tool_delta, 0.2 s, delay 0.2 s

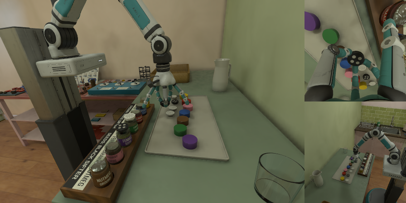R 37 270 601, 1 100 0, 1 0 100, 40, tips 0 -27 145, 98 -32 141, 18 24 145, -16 23 145, -96 -31 142. Base. Camera 390, -4 40 92, 100 9 0

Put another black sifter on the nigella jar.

R567529469500501562485t500522488i495502503m487481489r513482489l506502504
